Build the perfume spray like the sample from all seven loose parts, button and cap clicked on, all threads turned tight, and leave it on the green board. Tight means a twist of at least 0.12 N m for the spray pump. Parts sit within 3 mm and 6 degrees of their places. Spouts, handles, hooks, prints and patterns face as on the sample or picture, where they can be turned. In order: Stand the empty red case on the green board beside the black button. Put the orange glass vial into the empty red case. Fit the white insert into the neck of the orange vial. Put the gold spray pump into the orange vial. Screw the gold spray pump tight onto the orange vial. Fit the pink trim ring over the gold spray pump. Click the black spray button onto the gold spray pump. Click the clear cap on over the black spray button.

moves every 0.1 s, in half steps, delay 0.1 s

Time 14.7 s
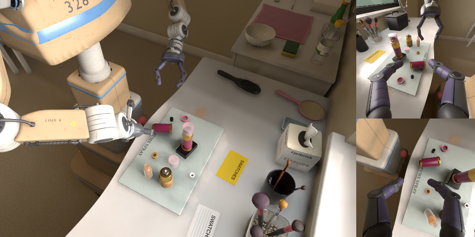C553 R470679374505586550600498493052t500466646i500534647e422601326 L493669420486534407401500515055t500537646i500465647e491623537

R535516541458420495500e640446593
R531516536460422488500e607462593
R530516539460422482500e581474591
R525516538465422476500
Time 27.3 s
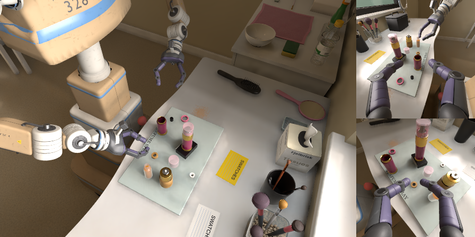C553 R474681355570566526534500406026t500478646i500521646e370627340 L493669420486534407401500515055t500537646i500465647e491623536

R508488434490522527500
R507496445493520523500
R503506465495514516500
R502510487499506509500
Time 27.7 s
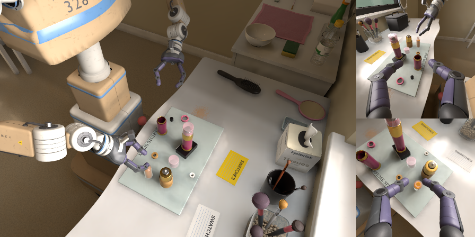C553 R475681344561578513521500402029t500477646i500522647e377625336 L493669420486534407401500515055t500537646i500465647e491623536

hold
hold
hold
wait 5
R498506501
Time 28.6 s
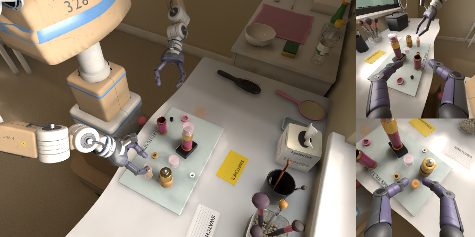C553 R475682343560579513520500402029t500477646i500522647e378625336 L493669420486534407401500515055t500537646i500465647e491623536

R500516500
R500522500
R498522501t500504500i500496500
R498518501t500504499i500495499
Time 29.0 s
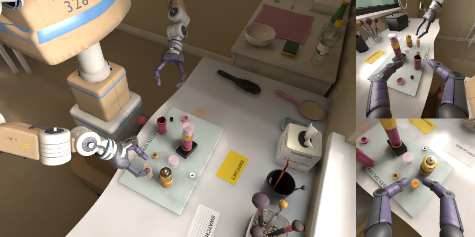C553 R475687343560579513521500402028t500478646i500522647e378627337 L493669420486534407401500515055t500537646i500465647e491623536

R498514501t500503500i500496500
R498508501t500504499i500494498
Rt500499500i500501500
Rt500500501i500501501
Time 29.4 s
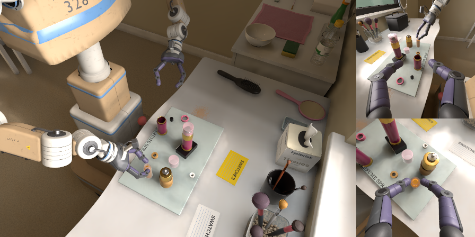C553 R475689343560579513520500402018t500482645i500516645e378627338 L493669420486534407401500515055t500537646i500465647e491623536

Rt500503501i500498501
hold
Rt500505500i500495500
Rt500501500i500499500
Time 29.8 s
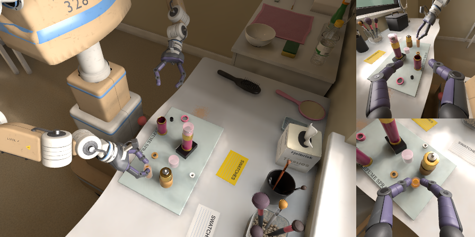C553 R475689343560579513520500402016t500484647i500516647e378627338 L493669420486534407401500515055t500537646i500465647e491623536

Rt500506498i500492497
Rt500510496i500485494
R499494503t500514494i500480491
R499484503498498501500
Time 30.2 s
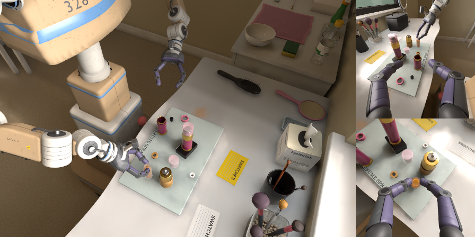C553 R475689343560579513520500402013t500486646i500515646e378627338 L493669420486534407401500515055t500537646i500465647e491623536

R501470508498496501500t500513494
R507452529500486500500i500481492
R512442555500474500500
R517438577500464500500
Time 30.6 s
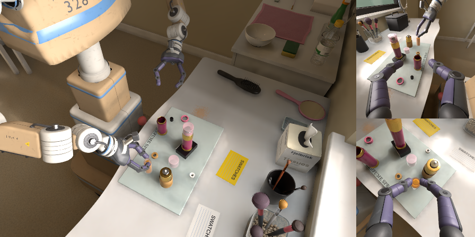C553 R477681349559579518530500405012t500486646i500515646e381626335 L493669420486534407401500515055t500537646i500465647e491623536

R519440589500462500500
R521444594502460499500
R522446598502460499500e578484487
R522450600501460502500e586468480
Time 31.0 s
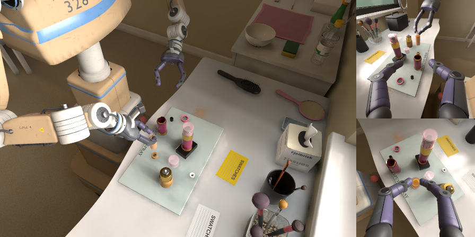C553 R481670368552579533554499416012t500486646i500515646e393624334 L493669420486534407401500515055t500537646i500465647e491623536

R521456601501460502500e590458479
R521472594500462500500e583468496
R517490585502466499500e573488516
R511506559502474499500e547500522
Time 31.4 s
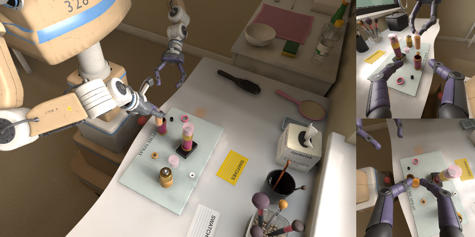C553 R485664387542579545574499433012t500486646i500515646e410618333 L493669420486534407401500515055t500537646i500465647e491623536

R503518528500486500500
R499514509500494500500
hold
hold
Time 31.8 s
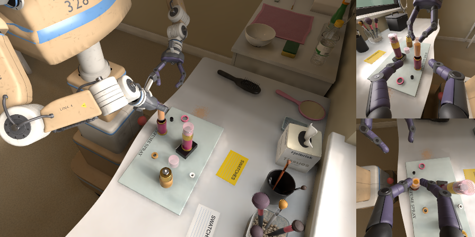C553 R486667391538579548579500438012t500486646i500515646e412619335 L493669420486534407401500515055t500537646i500465647e491623536

hold
hold
hold
hold
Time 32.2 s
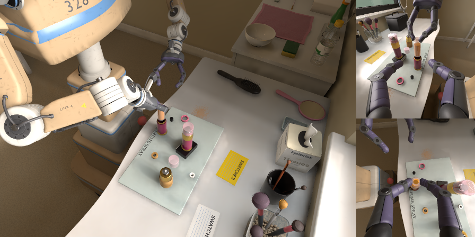C553 R486667391538579548579500438012t500486646i500515646e412619335 L493669420486534407401500515055t500537646i500465647e491623536

hold
R498502501
R496508501
R496516501
R496520501499500498500
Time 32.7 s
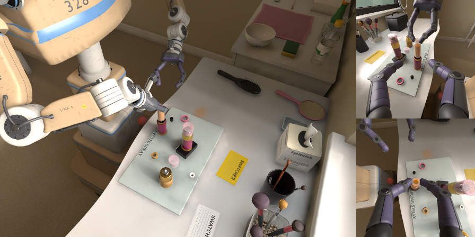C553 R486669391538579548579500438012t500486646i500515646e411620335 L493669420486534407401500515055t500537646i500465647e491623536

R496526501
R498532501
R498542501
R498548501
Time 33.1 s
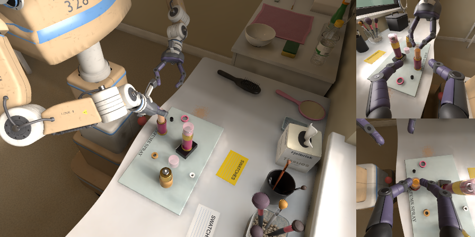C553 R486676391538579548579499438012t500486646i500515646e409623337 L493669420486534407401500515055t500537646i500465647e491623536

R498542501
R498532501
R498524501
R498516501t500509497i500485494
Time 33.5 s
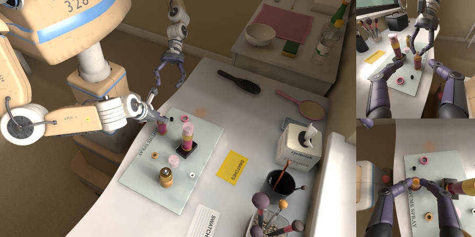C553 R486684391539579548579499439012t500486646i500515646e408625339 L493669420486534407401500515055t500537646i500465647e491623536

Rt500503499i500495498
Rt500499500i500501500
Rt500497500i500503500
Rt500495500i500505500
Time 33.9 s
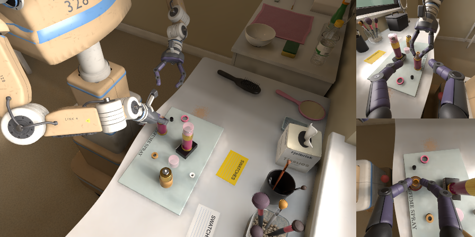C553 R486685391539579548579499438016t500484646i500517647e408625340 L493669420486534407401500515055t500537646i500465647e491623536

Rt500494500i500505500
Ri500504500
Ri500502500
hold
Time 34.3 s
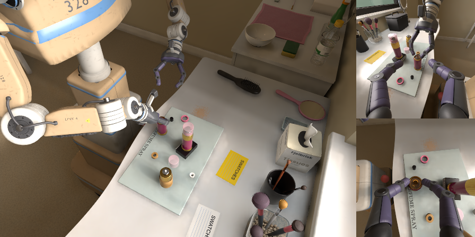C553 R486685391539579548579499438026t500478646i500521647e408625340 L493669420486534407401500515055t500537646i500465647e491623536

hold
R498486501
R496474495500504500500t500498500i500502500
R494470475500516500500
R490472451501532502500
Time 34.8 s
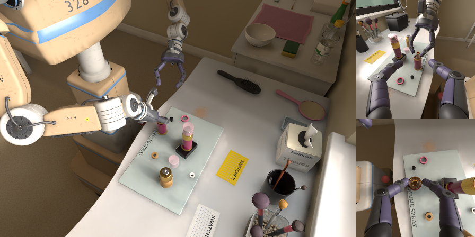C553 R486682389541579546576499435029t500477646i500522647e406624338 L493669420486534407401500515055t500537646i500465647e491623536

R493476427499546503500
R502480409499554503500
R514486403499558503500
R529494402499560503500
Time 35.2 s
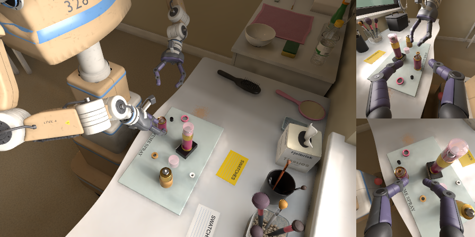C553 R487678371553580529548500412030t500476646i500523647e398624334 L493669420486534407401500515055t500537646i500465647e491623536

R543502408499560503500
R553508419499560503500e525506513
R565516428499560503500e544508524
R574526438499560503500e558512536
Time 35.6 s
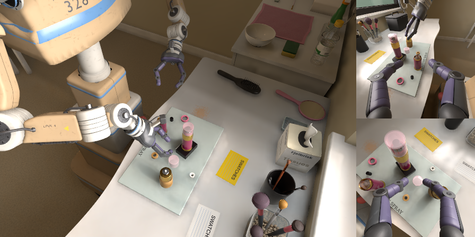C553 R498680353558581505507501400030t500476646i500523647e402624336 L493669420486534407401500515055t500537646i500465647e491623536

R577542452499560503500e568512547
R572554464499560503500e577508555
R558560477499554503500e573506562
R537560490496544501500e559508565
